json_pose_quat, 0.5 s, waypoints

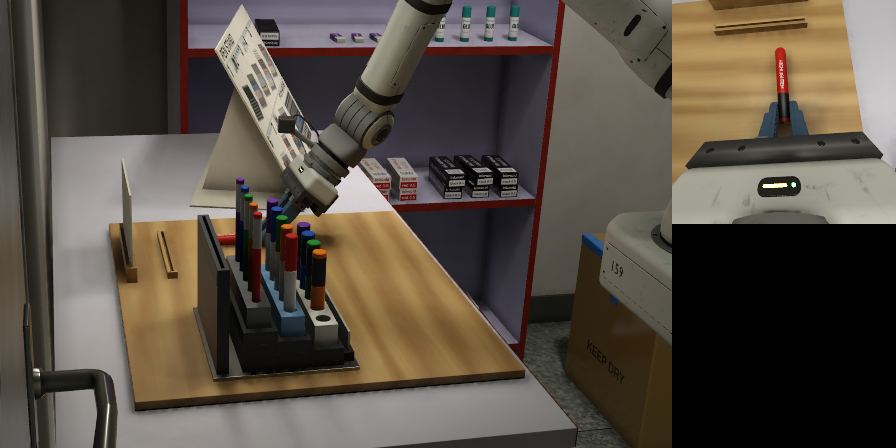R 546 -409 28, 64 0 -77, 0 -100 0, 15. Base. Camera 865 1089 630, -26 -90 -36, -97 26 4
{"arm": {"position": [0.546, -0.409, 0.028], "rotation": [0.000, -0.940, -0.002, -0.343], "gripper": 0.015}, "base": [0.000, 0.000, 0.000]}

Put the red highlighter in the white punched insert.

{"arm": {"position": [0.553, -0.350, 0.119], "rotation": [0.089, -0.888, 0.254, -0.372], "gripper": 0.000}}
